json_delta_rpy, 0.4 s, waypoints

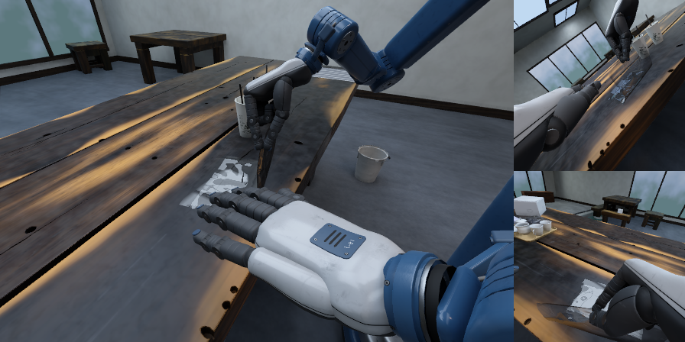R 596 -322 933, 22 40 -89, 81 -58 -6, 0, tips 21 57 177, 23 75 179, 9 64 89, -14 61 79, -31 60 72. L 674 -26 878, 13 -28 -95, -39 87 -31, 42, tips 79 -147 106, 38 -204 137, 6 -218 144, -25 -206 138, -56 -171 126. Camera 783 153 1210, -28 -77 -58, -94 33 2

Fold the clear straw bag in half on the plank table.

{"right": {"position": {"x": 32.6, "y": -23.2, "z": 0.2}, "rotation": {"roll": 10.3, "pitch": 14.2, "yaw": 1.4}, "thumb": {"thumb_x": 0.7, "thumb_y": 12.2, "thumb_z": -4.7}, "index": {"index_x": 2.1, "index_y": -14.7, "index_z": -5.1}, "middle": {"middle_x": 0.0, "middle_y": -0.1, "middle_z": 0.4}, "ring": {"ring_x": -0.2, "ring_y": -0.2, "ring_z": 0.1}, "little": {"little_x": 0.6, "little_y": 0.0, "little_z": -0.1}}, "left": {"position": {"x": 0.0, "y": 0.1, "z": -0.1}, "rotation": {"roll": -0.1, "pitch": 0.0, "yaw": 0.0}, "thumb": {"thumb_x": -0.2, "thumb_y": -0.3, "thumb_z": 0.0}, "index": {"index_x": 0.0, "index_y": -0.7, "index_z": -0.2}, "ring": {"ring_x": 0.3, "ring_y": 0.7, "ring_z": 0.5}, "little": {"little_x": -0.7, "little_y": -3.1, "little_z": -4.9}}}
